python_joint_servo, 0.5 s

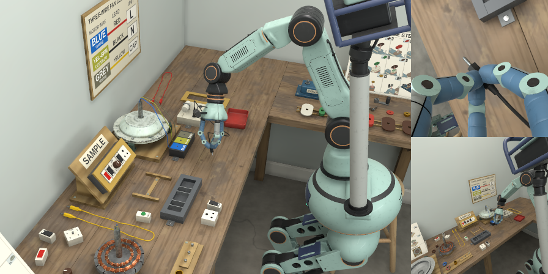R joints 2 11 112 32 56 36, 395 99 899, -7 44 -89, 51 -75 -42, 0, tips 0 -4 143, 10 2 145, -9 2 145. Torso joints 158. Base. Camera 86 1452 1894, 20 -80 -57, -96 -26 3
arm.servo_j([0.029, 0.189, 1.953, 0.566, 0.981, 0.625])
arm.gripper.move(0.000)
arm.move_thumb(0.000, -0.004, 0.143)
arm.move_index(0.010, 0.002, 0.145)
arm.move_middle(-0.009, 0.002, 0.145)
torso.move(0.158)
base.move(0.000, 0.000, 0.000)

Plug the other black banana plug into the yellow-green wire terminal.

arm.servo_j([-0.068, 0.114, 1.997, 0.245, 0.700, 0.787])
arm.gripper.move(0.026)
arm.move_thumb(0.000, 0.013, 0.130)
arm.move_index(-0.020, -0.012, 0.120)
arm.move_middle(0.021, -0.012, 0.120)
